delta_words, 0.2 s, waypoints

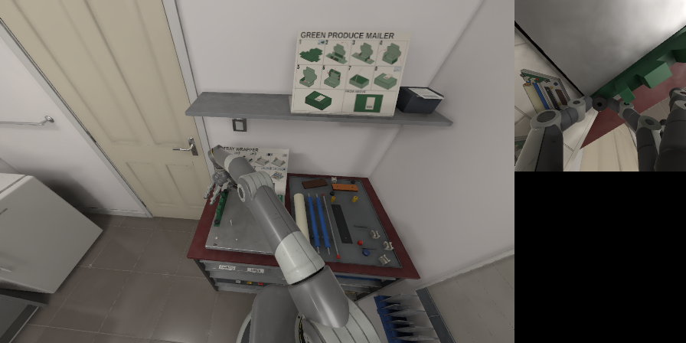R -198 823 688, 0 100 0, -73 0 -68, 23, tips 0 -25 176, 30 118 163, 0 21 177, -30 118 163. Base. Camera 891, 0 69 72, 100 0 0

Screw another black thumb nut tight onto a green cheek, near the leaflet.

R up 1 close 16t500511497i500492506m500488496r500492506 B500500500
